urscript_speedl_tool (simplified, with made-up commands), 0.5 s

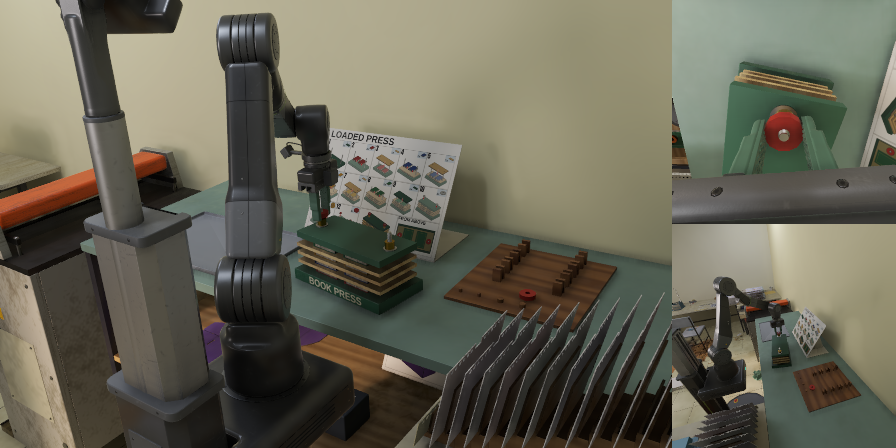R -75 602 1515, 1 100 0, 49 0 87, 33. Base. Camera 760, -3 39 92, 100 7 0

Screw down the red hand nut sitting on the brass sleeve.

speedl(in_tool([0.000, 0.001, 0.000, 0.01, 0.00, 1.57]), a=5)
rq_move(152)
set_base([0.000, 0.000, 0.000])
